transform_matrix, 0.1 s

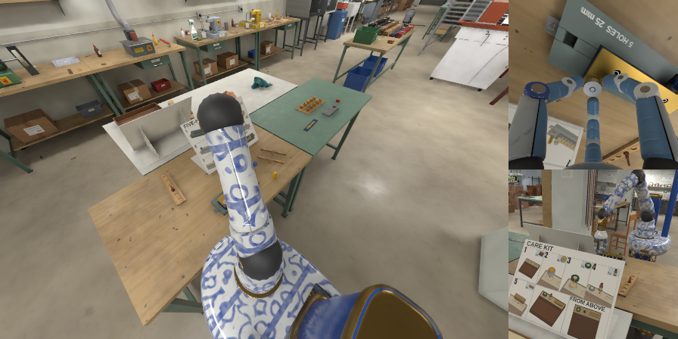R 420 -244 71, 0 0 -100, 0 100 0, 30, tips 0 -23 146, 20 11 146, -20 11 146. Base. Camera -7 94 760, 44 -48 -76, -74 -68 0
matrix: -1.000 0.004 -0.001 0.420 0.004 1.000 0.001 -0.244 0.001 0.001 -1.000 0.071; gripper: 0.030; thumb: 0.000 -0.023 0.146; index: 0.020 0.011 0.146; middle: -0.020 0.011 0.146
base: 0.000 0.000 0.000

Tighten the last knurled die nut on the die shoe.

matrix: -1.000 0.011 0.000 0.420 0.011 1.000 0.002 -0.244 0.000 0.002 -1.000 0.070; gripper: 0.029; thumb: 0.000 -0.021 0.146; index: 0.018 0.010 0.146; middle: -0.018 0.010 0.146
